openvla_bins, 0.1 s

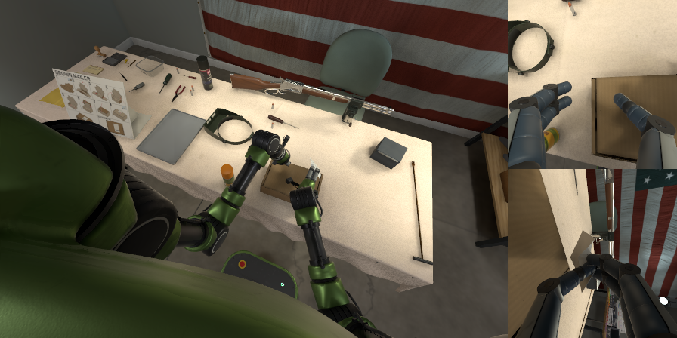R 254 11 841, 45 -61 65, 11 -68 -72, 0, tips 0 -4 143, 12 0 145, -12 2 145. L 94 -54 887, -3 0 100, 86 52 3, 60, tips 0 40 145, 12 -38 146, -12 -37 146. Base. Head 24 60. Camera 1627, 0 -50 -87

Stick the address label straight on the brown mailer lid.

116 132 127 128 126 124 0 128 126 129 128 129 129 128 129 129 128 128 128 128 128 128 122 128 128 128 128 128 128 128 128 128 128 128 128 128 128
